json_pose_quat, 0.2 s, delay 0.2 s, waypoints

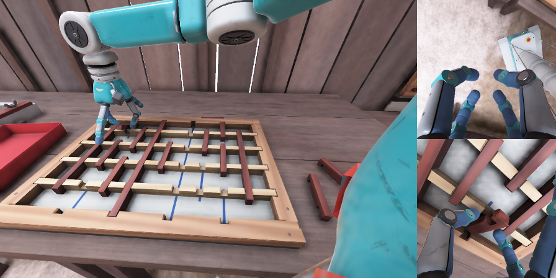R 575 -140 44, 1 0 -100, 79 61 1, 31, tips 0 -22 123, 96 0 108, 0 22 123, -96 0 108. L 389 303 226, -1 0 -100, 41 -91 0, 31, tips 0 22 123, 22 0 123, 0 -22 123, -22 0 123. Base. Head -43 38. Camera 140 -59 278, 58 -54 -61, -68 -73 0
{"right": {"position": [0.575, -0.140, 0.044], "rotation": [0.002, 0.440, 0.898, 0.003], "gripper": 0.031, "thumb": [0.000, -0.022, 0.123], "index": [0.096, 0.000, 0.108], "middle": [0.000, 0.022, 0.123], "ring": [-0.096, 0.000, 0.108]}, "left": {"position": [0.389, 0.303, 0.226], "rotation": [0.000, -0.978, -0.209, 0.005], "gripper": 0.031, "thumb": [0.000, 0.022, 0.123], "index": [0.022, 0.000, 0.123], "middle": [0.000, -0.022, 0.123], "ring": [-0.022, 0.000, 0.123]}, "base": [0.000, 0.000, 0.000], "head": [-0.752, 0.658]}

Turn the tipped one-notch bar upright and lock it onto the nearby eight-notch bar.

{"right": {"gripper": 0.020, "thumb": [0.000, -0.016, 0.123], "index": [0.095, 0.000, 0.109], "middle": [0.000, 0.017, 0.123], "ring": [-0.096, 0.000, 0.109]}, "left": {"position": [0.389, 0.304, 0.226], "thumb": [0.000, 0.023, 0.123], "index": [0.023, 0.000, 0.123]}, "base": [0.000, 0.000, 0.001], "head": [-0.745, 0.658]}
